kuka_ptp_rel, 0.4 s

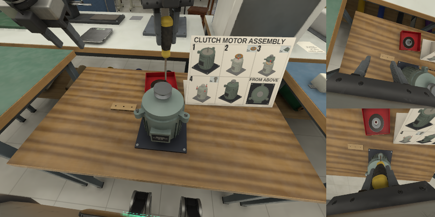R joints 120 -2 -105 58 -57 93 39, 481 40 337, 0 0 -100, 31 -95 0, 29. L joints 108 68 -86 109 -93 90 43, 468 320 318, 41 2 -91, 3 -100 0, 56. Torso joints 362. Base. Head 6 51. Camera 116 8 490, 63 7 -78, 11 -99 0

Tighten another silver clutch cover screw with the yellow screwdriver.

R: PTP_REL {A1 -3.52, A2 1.00, A3 6.49, A4 0.03, A5 -6.09, A6 3.13, A7 -48.28}
R: GRIP(0.5)
